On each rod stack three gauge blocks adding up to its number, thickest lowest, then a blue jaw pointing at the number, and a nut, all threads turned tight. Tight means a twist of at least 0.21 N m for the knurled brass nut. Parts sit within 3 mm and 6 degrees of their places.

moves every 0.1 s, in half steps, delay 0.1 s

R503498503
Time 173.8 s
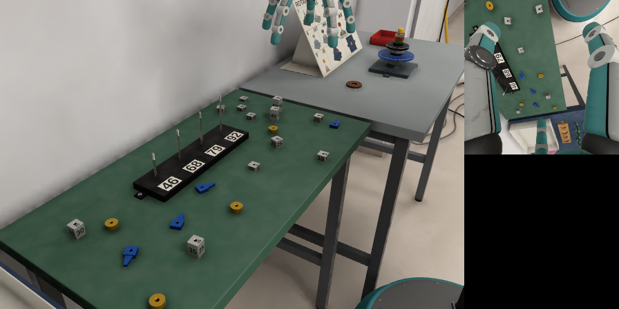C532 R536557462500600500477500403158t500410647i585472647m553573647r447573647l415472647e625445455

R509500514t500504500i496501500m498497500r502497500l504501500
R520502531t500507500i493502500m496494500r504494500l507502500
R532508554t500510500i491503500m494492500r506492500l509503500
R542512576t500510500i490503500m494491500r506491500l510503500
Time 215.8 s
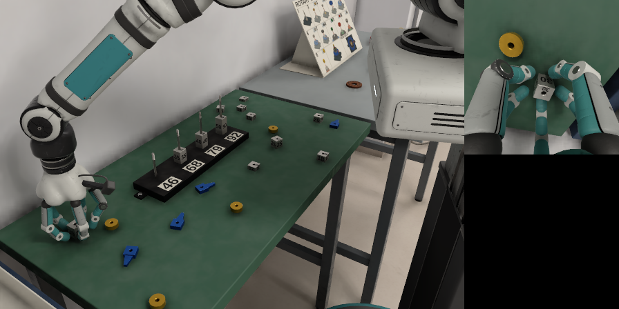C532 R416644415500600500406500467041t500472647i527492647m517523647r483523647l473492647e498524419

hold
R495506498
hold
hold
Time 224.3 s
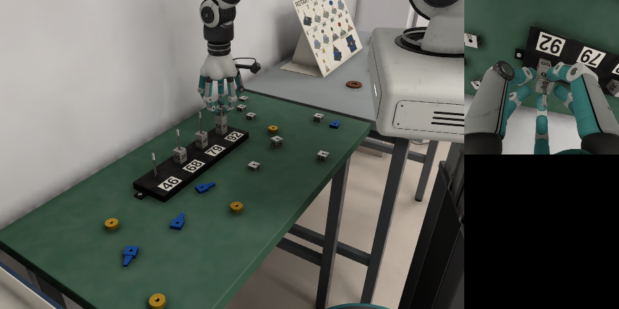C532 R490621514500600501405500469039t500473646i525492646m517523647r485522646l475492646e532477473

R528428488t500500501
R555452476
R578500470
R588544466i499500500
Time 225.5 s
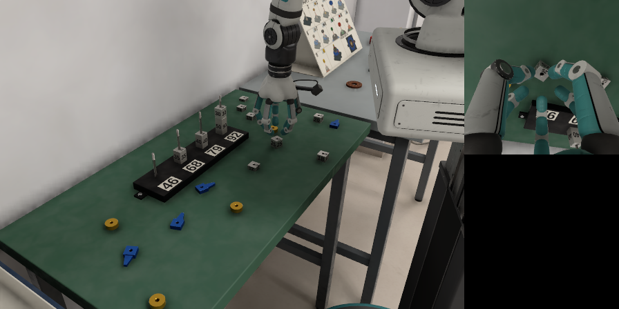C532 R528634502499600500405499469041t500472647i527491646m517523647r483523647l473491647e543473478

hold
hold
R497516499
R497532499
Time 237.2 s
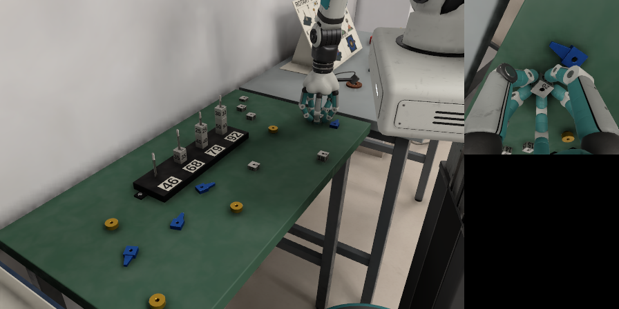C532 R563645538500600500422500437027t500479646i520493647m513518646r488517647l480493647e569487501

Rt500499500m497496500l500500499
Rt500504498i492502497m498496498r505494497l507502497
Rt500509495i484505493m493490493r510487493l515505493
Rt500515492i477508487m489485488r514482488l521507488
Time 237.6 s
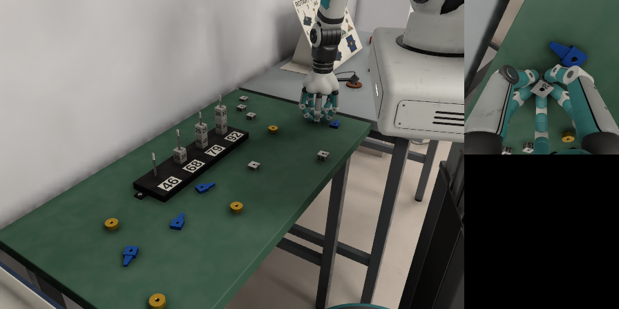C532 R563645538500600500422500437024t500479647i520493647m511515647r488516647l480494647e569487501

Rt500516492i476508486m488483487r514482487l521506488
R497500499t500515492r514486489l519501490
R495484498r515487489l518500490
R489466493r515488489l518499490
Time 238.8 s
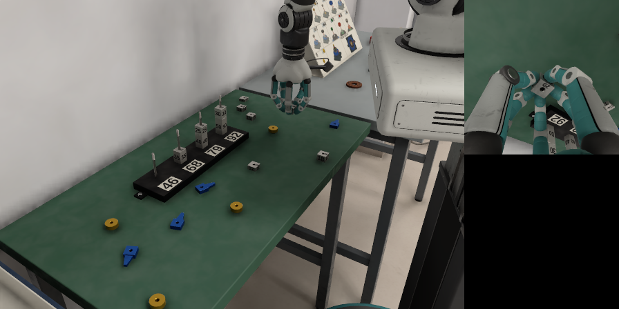C532 R536628519500600501422501437019t500481646i519494647m510514646r489511646l484497645e553471483

R402468433500502500500m489483487r517491490l518495491
R402468433
R402468433
R402470435t500516491r518492490l518494491
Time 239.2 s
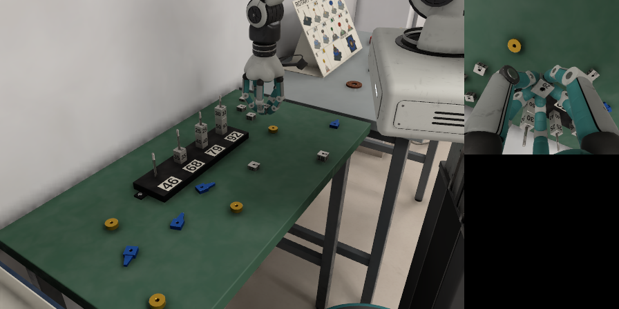C532 R516620505501600501422501438019t500481646i519494647m510514646r489511646l484497645e543466470

R402476433498502501500
R400478434r518493490l518493491
R399480432
R399482432i475508485l518492492
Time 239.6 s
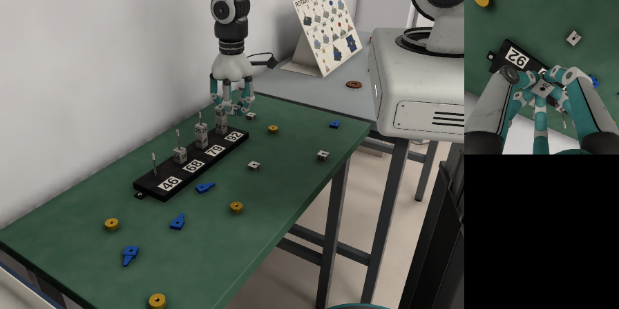C532 R496614490501600501421501439019t500481646i519494647m510514646r489512646l484497645e536464458

R399488432
R399496432i475508484m488483487r518494491l517491492
R399506432
R400514434
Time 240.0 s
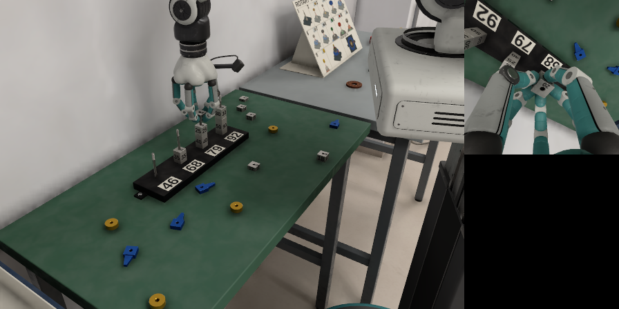C532 R475611475501600501421501439019t500481646i519494647m510514646r489512646l484496646e528467449

R405526437498502501500
R415534441m488482487r519495491
R438536458
R464530477
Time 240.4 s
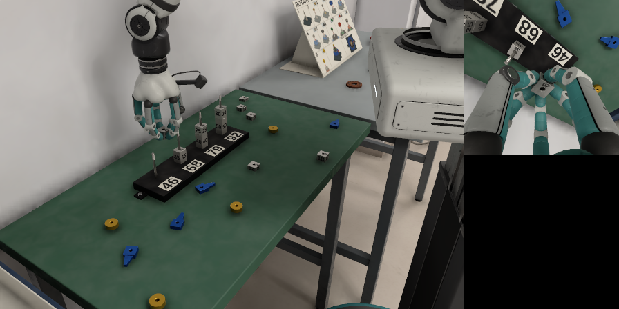C532 R455616462501600500420501439019t500481646i519494647m510514646r489512646l484496646e517477443

R484518491501500502500
hold
hold
R496510499
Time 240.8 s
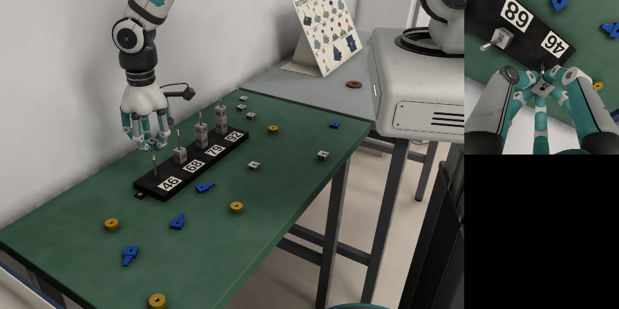C532 R451619459500600500420501439019t500481646i519493647m510514646r489512646l484496646e514481441

R493520498500502500500
R493522498
R495518498500502500500
R497516499
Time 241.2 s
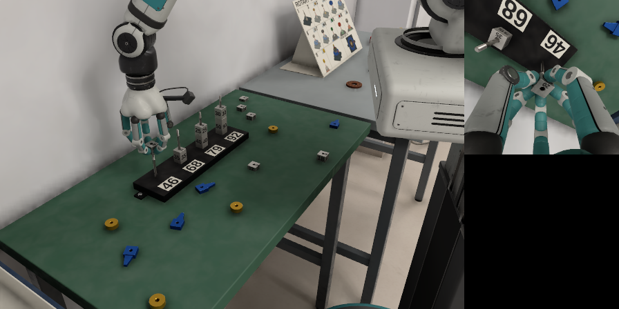C532 R450622459500600500420500440019t500481646i519493647m510514646r489512646l484496646e512483441

R497514499i474508484r518495492
hold
hold
hold
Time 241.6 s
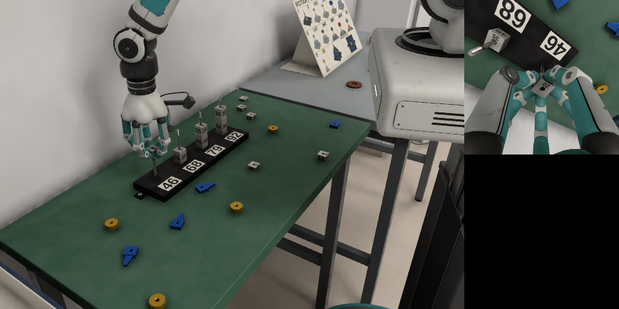C532 R450624458500600500420500441019t500481646i519493648m510514646r490512646l485496646e511484442

R496518499i474509483m488482486l516491493
R496534499
R496550499
R496558499
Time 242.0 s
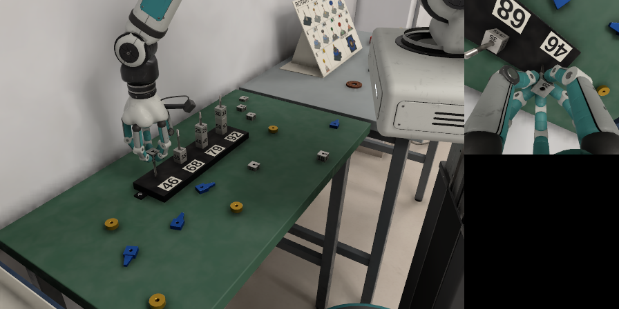C532 R450628459500600500420500441019t500481646i519493647m510514646r490512646l484496646e510487442

R496558499
R497548499
R497534499
R497520499
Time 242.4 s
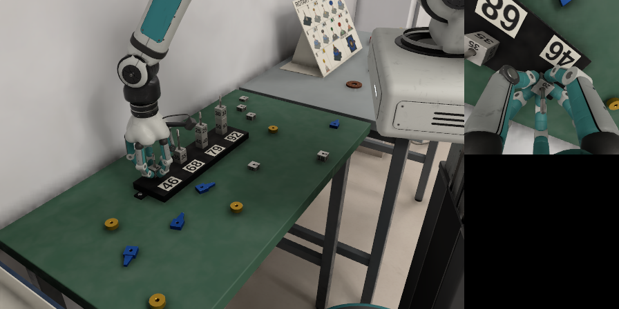C532 R450639459500600500420500441019t500481646i519493648m511513646r490512646l485496646e506495443

Rt501516491m489482486r517496492l515492493
R496508499
hold
hold
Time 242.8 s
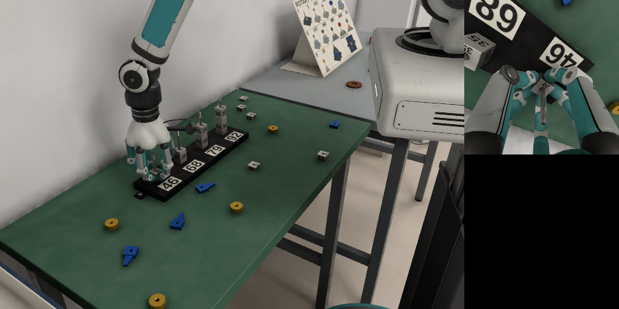C532 R450640458500600500420500441019t500481646i519493647m511513646r490512646l484496646e506496443

Rt500508496i486505493m494490494r507496497l507498497
Rt500499500i499500500m499500500r500500501l501500500
Ri501500500m500501500r500501500l499500500
Rr500501500l499499500
R497508499500502500500t500500499m500500499
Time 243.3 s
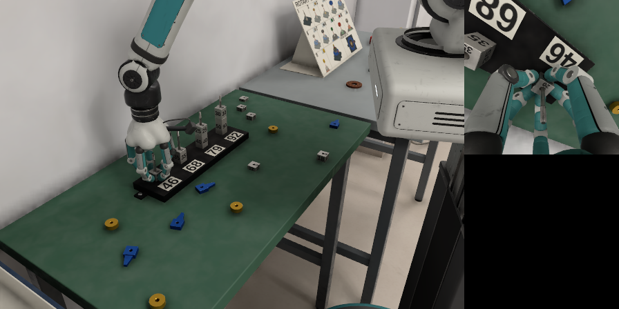C532 R450640459500600500419500441021t500479647i521493647m511515646r488512647l484497646e506496443

R497504499t500499500i501500500m501501500r500502500l499499500
R497488499t500495500i504499500m503504500r497506500l495498500
R499466498t500491500i508498500m506508500r494511500l491496500
R499436498t500493500i507498499m505507500r495509500l491496500
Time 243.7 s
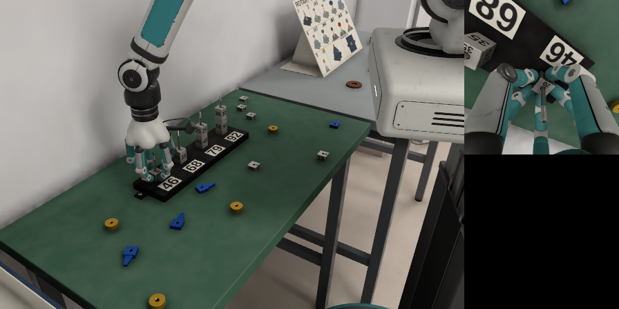C532 R450639459500600500419500441025t500477647i523492648m512516646r488514647l482496646e506495443

R500416500t500497500i504499499
R505412515i500500499m501502501
R514420538i499501500
R525440570499502498500
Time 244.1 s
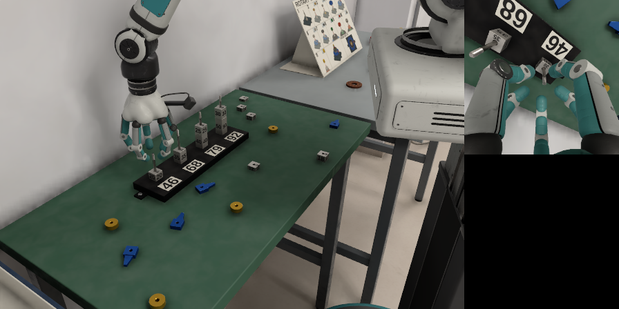C532 R451622460500600500419500441041t500471647i528491646m517523646r483522647l474492646e513483443

R536460595
R541478608500504500500i499500500l500499501
R542488610502506499500
R542494610502506499500
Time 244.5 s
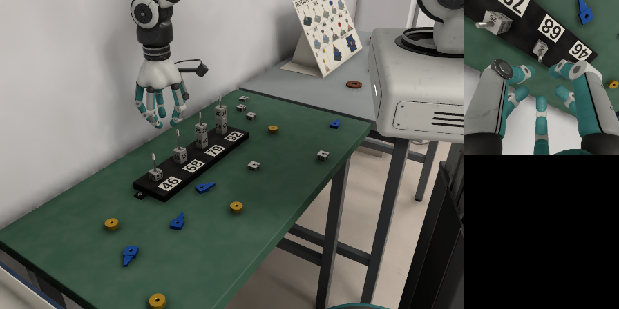C532 R458612479500600499418499443041t500471647i528491647m517523647r483523647l473492646e521476451

R542498610502506499500
R544504612501506497500
R544512612501508497500
R542520610500508500500
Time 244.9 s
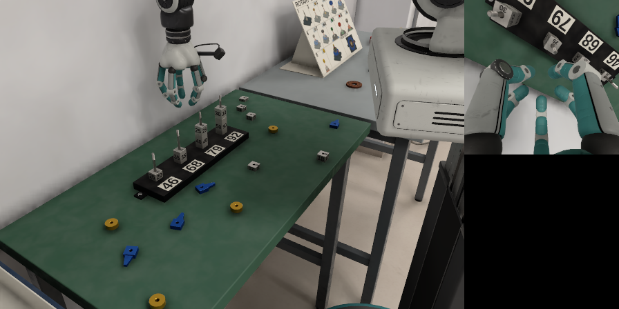C532 R468611504500600500415500447041t500471647i527491646m517523647r483523647l473491647e526476463

R541530608500508500500
R541536607502506499500
R540542605502506499500
R541550602502506499500
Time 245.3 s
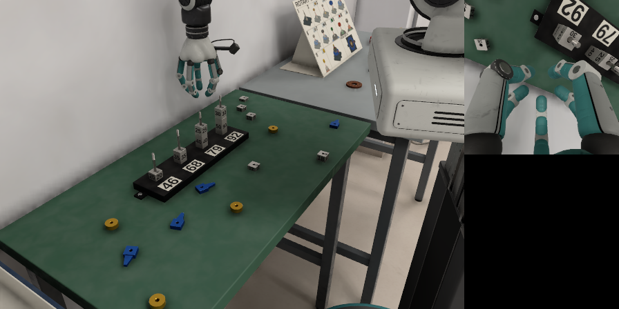C532 R477616528500600499413500451041t500471647i527491646m517523647r483523647l473491647e529484476

R540558598502506499500
R535562592
R532562582503502501500
R522554556
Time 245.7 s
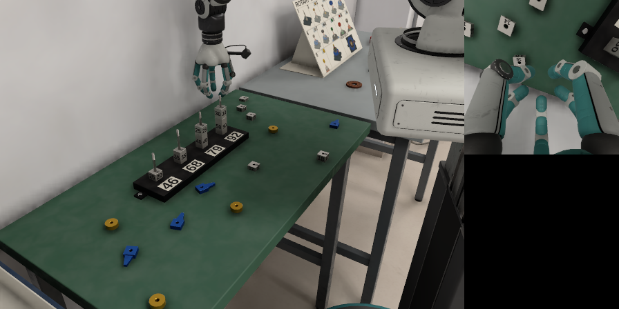C532 R485628550500600499411500455041t500471647i527491646m517523647r483523647l473491647e533498489

R510542528
R501524508502500499500
hold
hold
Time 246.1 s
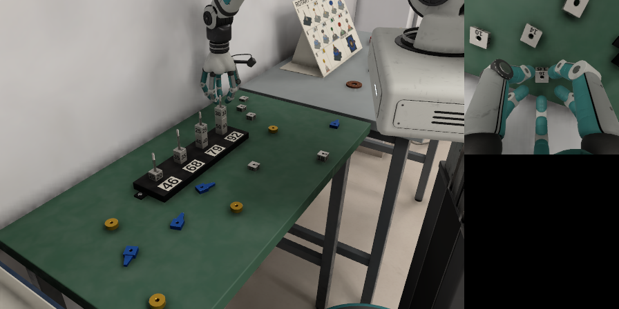C532 R489636559500600500411500455041t500471647i527491646m517523647r483523647l473491647e534508494

hold
hold
R497514497
R497528497
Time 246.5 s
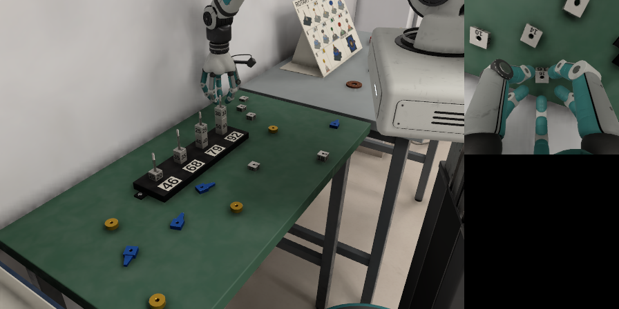C532 R489637559500600500411500455041t500471647i527491646m517523647r483523647l473491647e534508494

R497536497
R497536497
R497530497
R499520498
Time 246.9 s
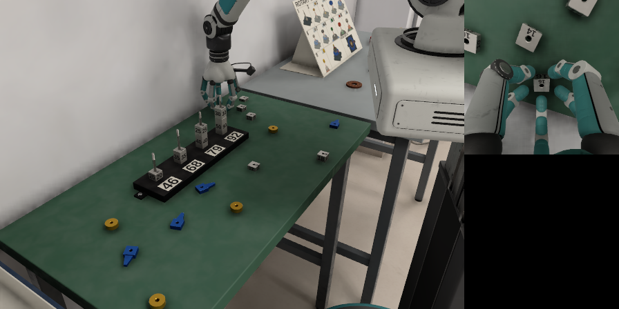C532 R488644559500600500411500455041t500471647i527491646m517523647r483523647l473491647e533513495

R499510498
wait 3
Rt500502500i499500500m499498500r501499500l502501500
Rt500505500i496501500m497496500r503496500l505502500
Rt500505500m497496500l505502500
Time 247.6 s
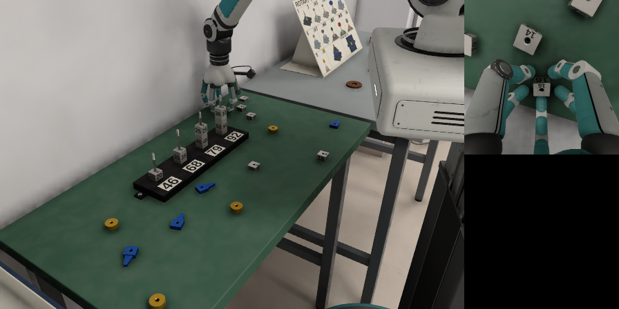C532 R489645559500600500411500455041t500472647i527491646m517523647r483523647l473491647e533515495

Rt500505500i496502500m496496500r503496500l506502500
Rt500505500i495502500m496495500r503496500l506502500
Rt500505500r503496500l506502500
Rt500505500i495501500m497495500r503496500l506502500
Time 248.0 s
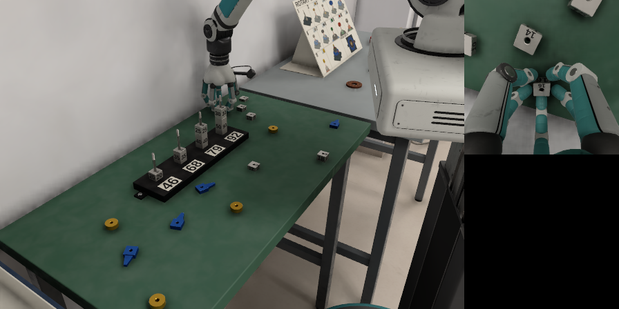C532 R489645559500600500411500455029t500478647i523493647m513518647r486518647l479493647e533515495

Rt500501500i495501500m499499500l506502500
Rt500500499i497501500m499499499r501500499l501501499
Rt500507497i493503496m494491495r506492495l510503495
Rt500513493i486506491m489485489r510485490l517506489
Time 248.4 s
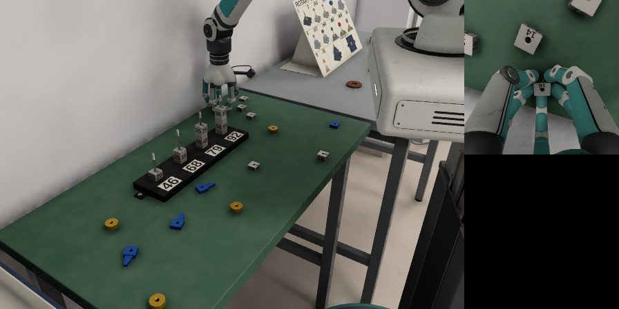C532 R489645559500600500411500455026t500479647i519493648m512517648r488517648l483494648e533515495

Rt500517491i481507487m486480485r514480486l523507485
R499500496
R497482497t500514492i484508490m486482487
R495462493500502500500r513481487
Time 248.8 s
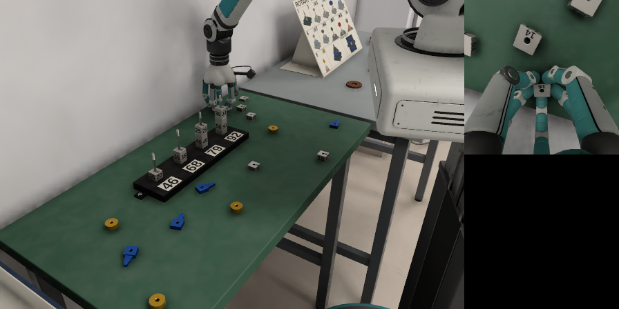C532 R489645559500600500411500455021t500482646i516493645m512515646r489516647l484494647e533515495

R488438472i486510491m485483487l521508486
R479424448500502500500
R470416428499506498500
R466420417499510498500
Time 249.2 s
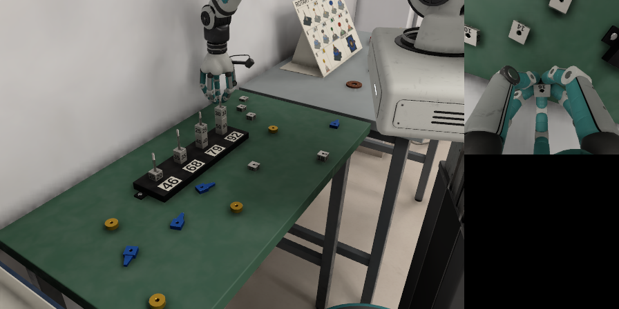C532 R487633553499600500410500456021t500482646i515493645m511515646r489516647l484495647e533502491

R464424411499512498500
R462432407500512500500i487511491m485483487r512481487
R458448400500514500500
R455464393497518499500
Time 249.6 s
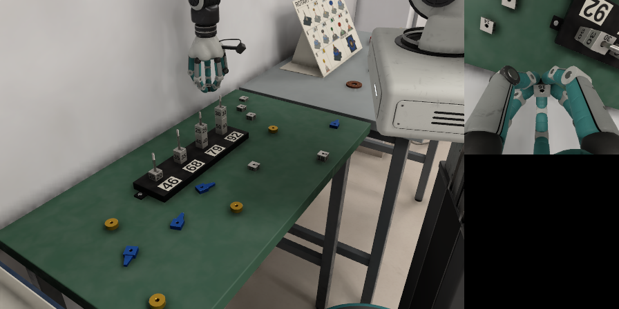C532 R480616534500600501407500464021t500482646i515493645m511515646r489516647l484495647e531484479

R454476389497518499500
R453484387497518499500
R454494385500518500500
R454502385500518500500t500513493i488512491m485483487r512480486
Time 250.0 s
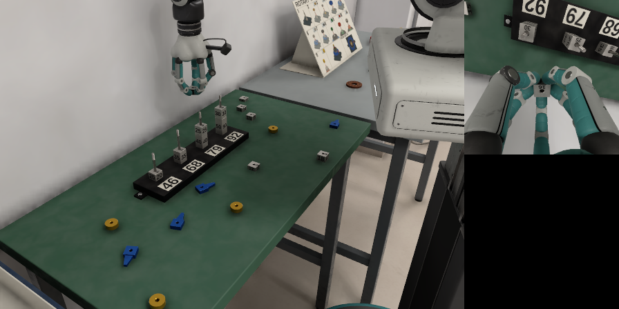C532 R471609511500600500403500476021t500482646i516493645m511515646r488516647l484495647e528476466

R454508385497518499500
R453512387498516501500
R453514387500514500500
R455516387500512500500
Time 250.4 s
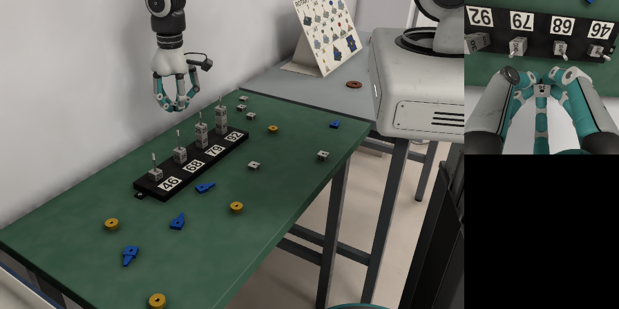C532 R462610486500600500401500489022t500482646i516494645m511516646r488516647l484494647e523474454

R457526392498510501500
R461534404498508501500
R471538432i489512492l522508486
R481534460
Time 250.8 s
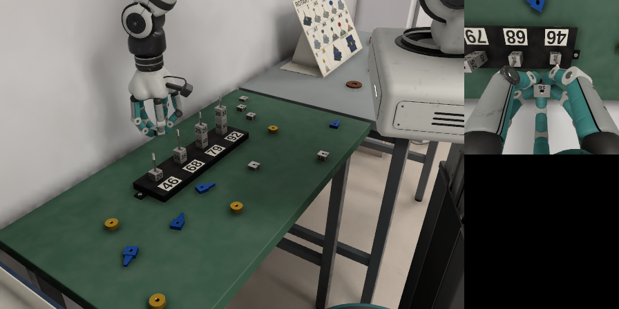C532 R454615463500600500400500497022t500482646i516494645m510516646r488516647l484494647e517477443

R492522484
hold
hold
R497510499500498500500
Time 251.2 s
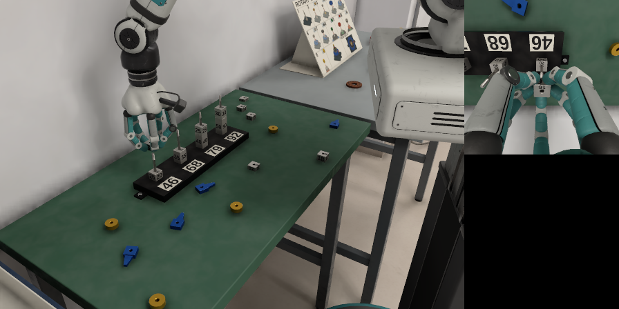C532 R451619458500600500400500498022t500482646i516494645m510516646r488516647l484494647e514480441

R499520496500494500500
R499522496
R497518497
R497516499t499512494i490512493r513479485l522509485
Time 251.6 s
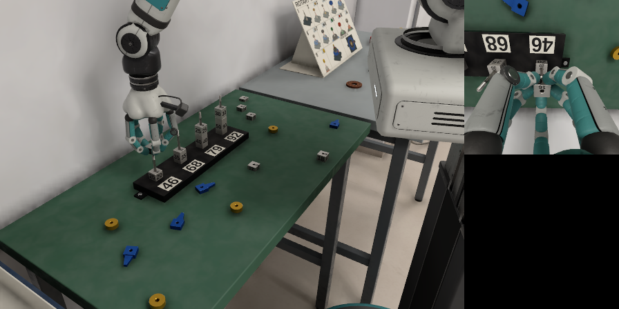C532 R452622458500600500400500495022t500482646i516494645m510516646r488516647l484494647e513482441

R497516499
hold
hold
hold
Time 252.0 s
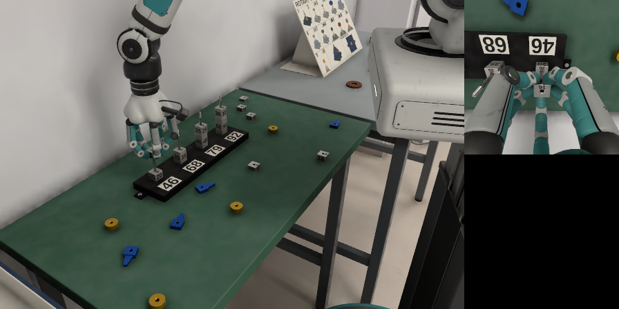C532 R452625458500600500400500495022t500482646i516495645m510516646r488516647l484494647e512483441

R497518497
R497538497
R497550497
R497552499t499512494i491512493m485481486r514480485l522510485
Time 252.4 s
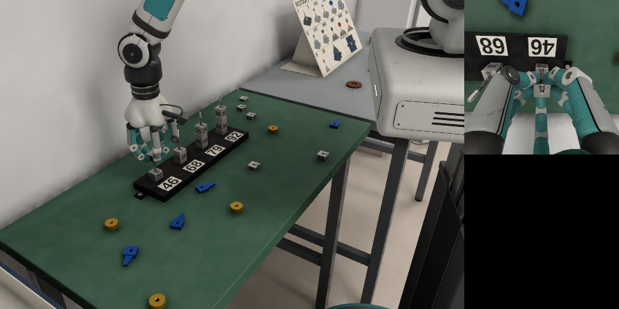C532 R452628458500600500400500495022t500482646i516495645m510516646r487516647l484494647e511486442

R497540497
R497524497t499512494m486482487
hold
R497508497
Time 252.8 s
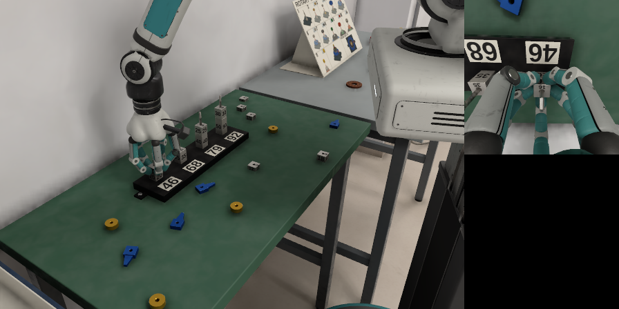C532 R452636458500600500400500495022t500482646i516495645m510516646r488516646l484494647e508491442

Rt499512493
Rt499512493l521511485
Rt499509496i493509496m489486491r511484490l517508490
Rt500503499i498503499m496495497r504494497l506503497
Rt500499500i501500500m500501500r500501500l499500500
hold
Rt500499500m500501500r500501500
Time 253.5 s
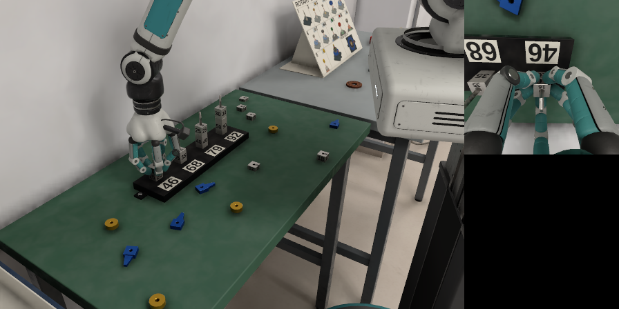C532 R452635458500600500400500495023t500481647i516493646m511516647r487516647l483494647e508491442

R497506499i501501500m501501500l500500499
R497500499t500497500i503500500m502503500r499502500l498500500
R497484499t500493499i508498500m505505499r496505499l492498499
R497460499t500490499i512497500m505506500r495507499l490498499
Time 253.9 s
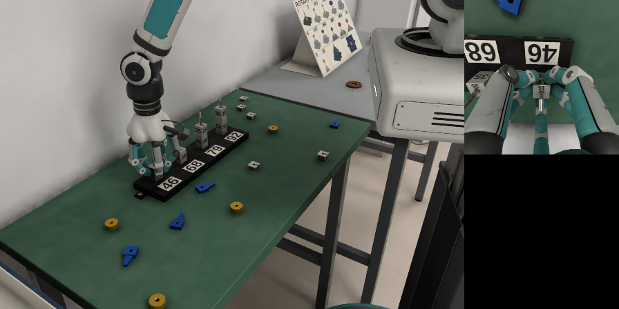C532 R452636458500600500400500495027t500480647i518493646m512518647r486518647l481493647e508491442

R501434502t500494500i508498501m504504500r497505500l493498499
R506418511i504499501r499502500
R521420539499502498500
R536434570
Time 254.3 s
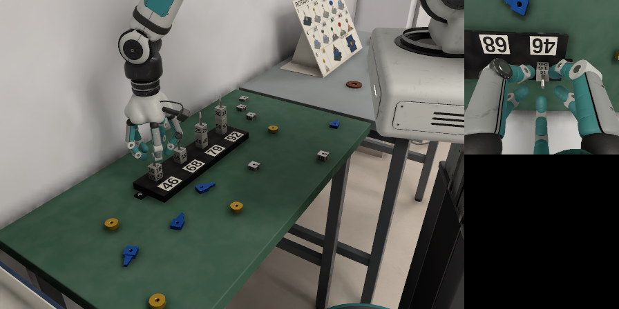C532 R452622459499600500400499495041t500471646i528491646m516523647r482524646l473491646e513481442

R548456593
R554474604
R556484607501502497500
R556486607502504499500
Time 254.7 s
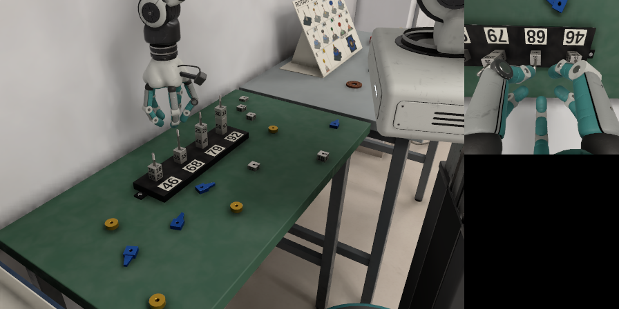C532 R462611478500600499400500496041t500472646i527491646m516523647r483523646l472491646e523473450

R558486607
R558488607502502499500
R556498607501504497500
R556510607
